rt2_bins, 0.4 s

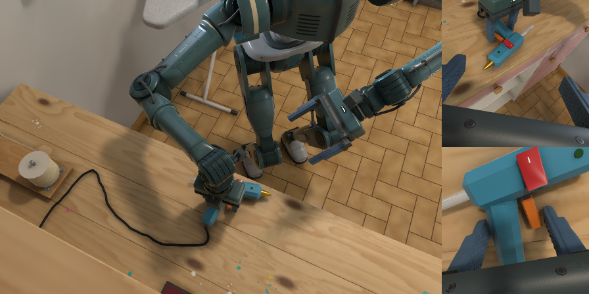R 450 -423 22, -1 1 -100, 65 76 1, 63. L 420 -207 171, -3 -85 -53, -100 3 0, 110. Camera 760 -492 879, -47 12 -87, 33 94 -4

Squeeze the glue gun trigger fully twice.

0 128 128 132 128 128 128 94 128 128 128 128 128 128 0
